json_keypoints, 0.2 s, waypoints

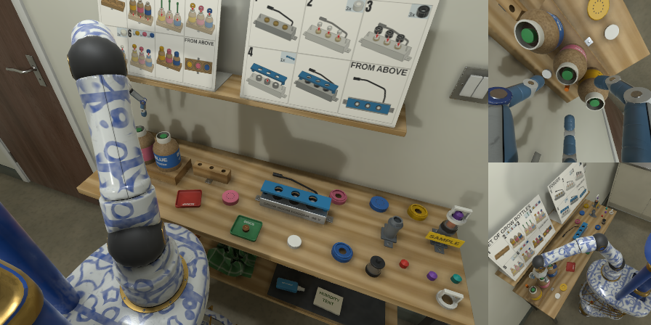R 459 341 240, 15 -1 -99, -30 95 -6, 80, tips 0 -49 146, 42 24 147, -41 24 147. Base. Camera -171 -317 747, 70 27 -66, 36 -93 0
{"arm": {"points": [440.9, 342.1, 358.2, 474.4, 292.9, 242.5, 444.5, 388.6, 236.8], "thumb": [0.0, -48.9, 146.5], "index": [41.5, 24.0, 146.7], "middle": [-41.5, 23.7, 146.7]}, "base": [0.0, 0.0, 0.000]}

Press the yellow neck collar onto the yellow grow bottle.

{"arm": {"points": [440.8, 287.3, 359.4, 464.2, 233.6, 242.8, 446.5, 334.3, 237.9], "thumb": [0.0, -48.7, 146.6], "index": [42.6, 24.8, 146.6], "middle": [-42.6, 24.2, 146.6]}, "base": [0.0, 0.1, 0.000]}
